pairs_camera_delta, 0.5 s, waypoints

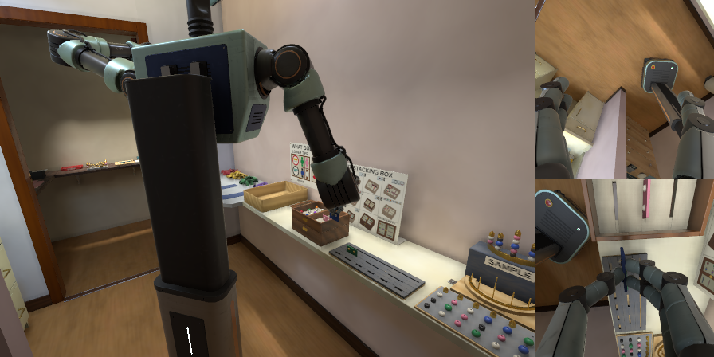R 272 134 1009, 8 96 28, 86 -21 46, 0, tips 0 -8 145, 12 7 146, -12 7 146. L -526 -331 1152, 5 96 26, 95 4 -31, 126, tips 0 75 145, 12 -74 147, -12 -74 147. Base. Camera 569, -5 -96 -26

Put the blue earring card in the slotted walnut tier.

R: position x=-45 y=+5 z=+74 rotation rx=-0.5 ry=+0.0 rz=+0.6 thumb thumb_x=+0 thumb_y=+19 thumb_z=-11 index index_x=+0 index_y=-16 index_z=-8 middle middle_x=+0 middle_y=-14 middle_z=-7 | L: position x=+0 y=+0 z=+0 rotation rx=+0.0 ry=+0.0 rz=-0.1 | base forward=+0 left=+0 turn_left=+0.0
